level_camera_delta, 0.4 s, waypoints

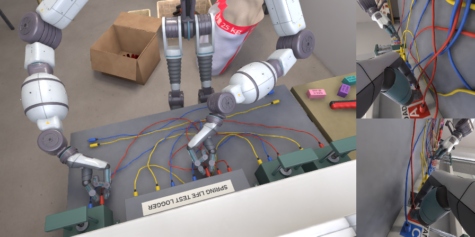R -317 775 212, 22 47 -85, 96 6 27, 0, tips 21 42 152, 24 70 155, 9 56 79. L 62 775 303, 24 50 -83, 97 -6 24, 0, tips 22 -44 153, 24 -72 155, 9 -56 79. Camera 828, -5 82 57, 100 6 0

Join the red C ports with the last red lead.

R502500493500500500499t503522492i504477491m500500499 L502500493t503476492i504524491m500500500
